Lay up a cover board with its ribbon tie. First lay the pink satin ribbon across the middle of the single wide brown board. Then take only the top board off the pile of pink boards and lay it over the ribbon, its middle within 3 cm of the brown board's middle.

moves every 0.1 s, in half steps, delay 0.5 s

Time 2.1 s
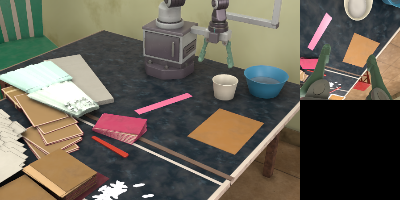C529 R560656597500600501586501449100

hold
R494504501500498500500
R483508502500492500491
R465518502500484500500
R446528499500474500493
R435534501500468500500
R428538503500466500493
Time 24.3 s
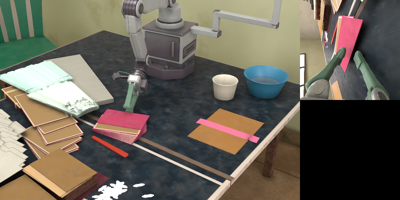C529 R480698587476556421516583554024

R500500500
hold
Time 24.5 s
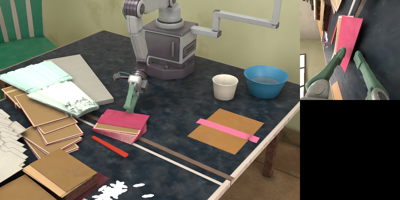C529 R480698586475556421517583553024

hold
hold
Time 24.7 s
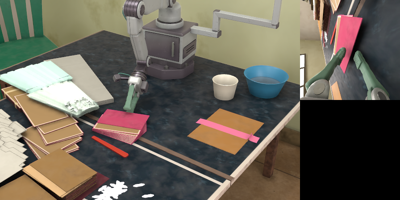C529 R480699586475556421517583553024

hold
hold
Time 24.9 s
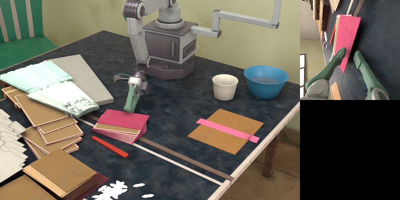C529 R480700586475556421517583553023

R496500492
R494502482
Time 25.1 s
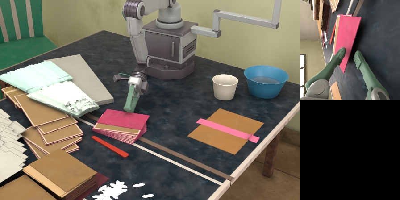C529 R480699586475556421517583553024

R492502472
R490500471
R490500474
R495498481500500500476
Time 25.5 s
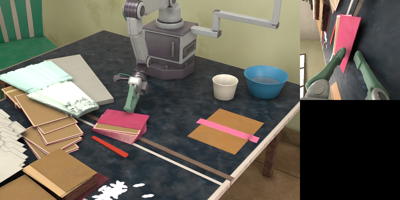C529 R480699586475556421517583553024

R498496490
R498492496
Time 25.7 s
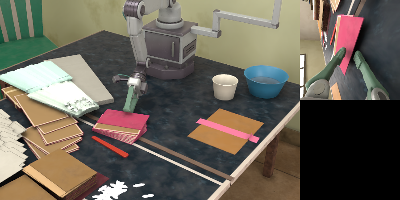C529 R480700584475556421517583553024

R500484497
R500480497
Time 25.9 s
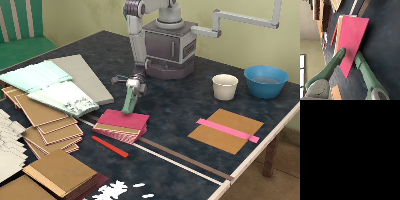C529 R479699581475556421517583554024

R500474497
R498460496
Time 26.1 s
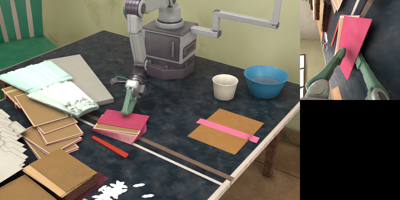C529 R478699579475556421517583554021

R498448493
R496444492
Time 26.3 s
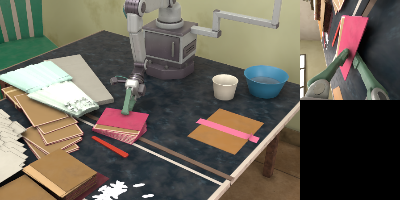C529 R478698579475556421517583553005

R498452493
R499466494
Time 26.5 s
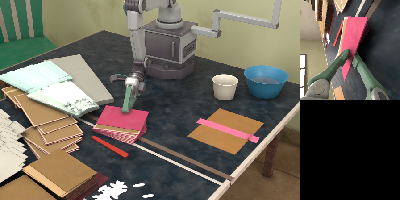C529 R478695579475556421517583553002

R500482497
hold
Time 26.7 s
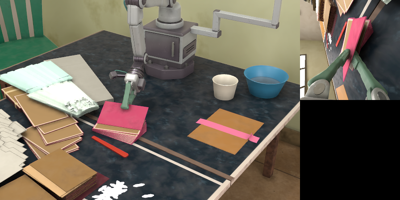C529 R478691578475556421517583554001

hold
hold
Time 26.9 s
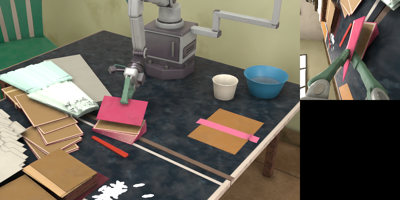C529 R477685577475556421517583554001

R513496497500494500500
R528492495500486500500
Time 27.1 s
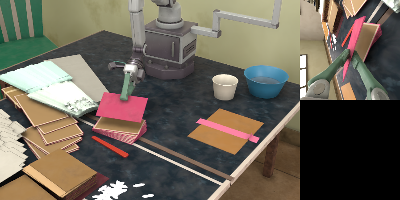C529 R477682577475556421517583554001

R549490491500476500500
R567488491500468500500
R581490489500464500500
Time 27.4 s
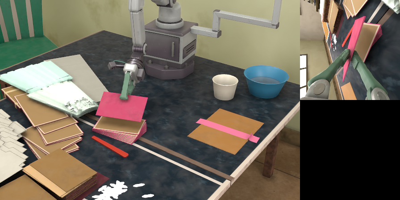C529 R477681577475556421517583554001

R588494487498464499500
R594500487498464499500
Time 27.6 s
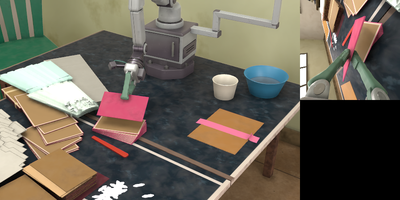C529 R479681576478556420515583554001

R594502487500464500500
R590504489500462500500
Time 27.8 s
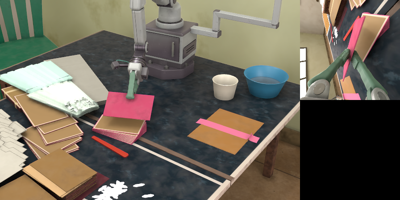C529 R485680575486556419510583555001

R587504489500462500500
R587504489500464500500
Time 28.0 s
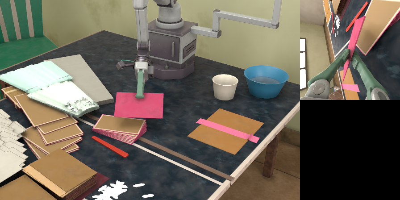C529 R494679574497556417502583556001

R589504490500464500500
R586504490500464500500
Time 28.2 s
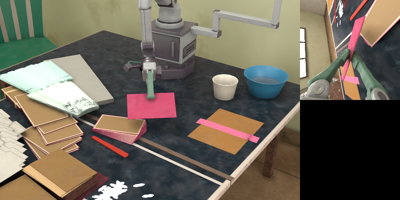C529 R504679573508556417495583556001

R586504490500464500500
R586504490500462500500
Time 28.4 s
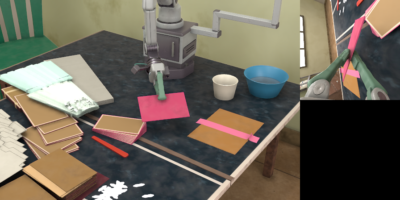C529 R514679572519556419487583554001

R587504492500462500500
R586508493500464500500
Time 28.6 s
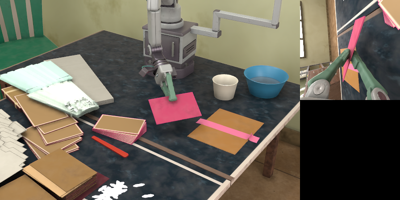C529 R524680570530556423480583552001

R582514492500466500500
R570522493498470499500
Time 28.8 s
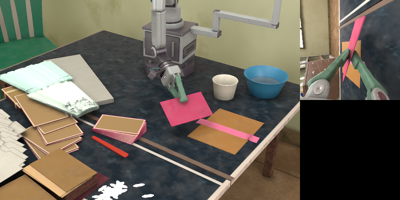C529 R533680569540556427473583549001

R556530495500476500500
R539534496500486500500
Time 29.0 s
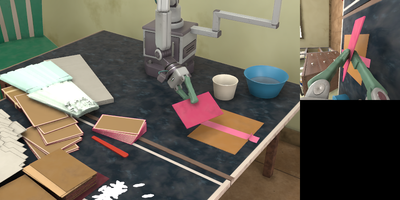C529 R542681568550556434466583545001

R527538496
R517536498
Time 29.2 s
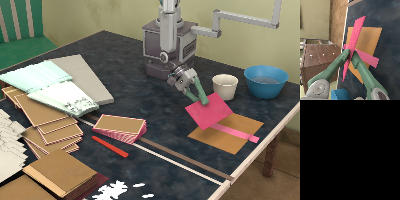C529 R552682567558556441460583540001

R508528499
R503514500
